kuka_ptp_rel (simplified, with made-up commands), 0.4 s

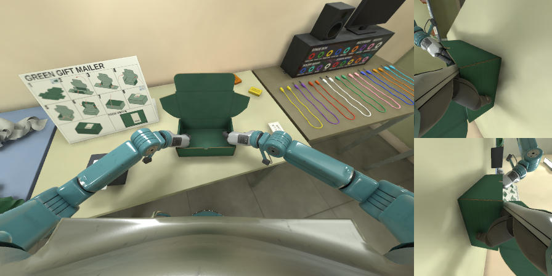R joints 30 44 -55 107 43 -25 -54, 487 -113 36, 71 8 -70, -1 99 10, 4, tips 14 40 123, 20 58 124, 5 60 124. L joints 25 34 -46 111 27 -51 -60, 482 121 30, 73 15 -66, 3 97 24, 3, tips 14 -36 124, 16 -55 125, 5 -53 123. Torso joints 323. Base. Head 0 57. Camera 130 0 566, 54 0 -84, 0 -100 0

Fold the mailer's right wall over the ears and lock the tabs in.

R: PTP_REL {A1 0.01, A2 -0.95, A3 -1.54, A4 -3.07, A5 0.58, A6 2.52, A7 -1.53}
R: GRIP(0.0)
L: PTP_REL {A1 0.21, A2 -0.08, A3 -0.04, A4 -0.32, A5 0.25, A6 0.06, A7 -0.14}
L: GRIP(0.0)
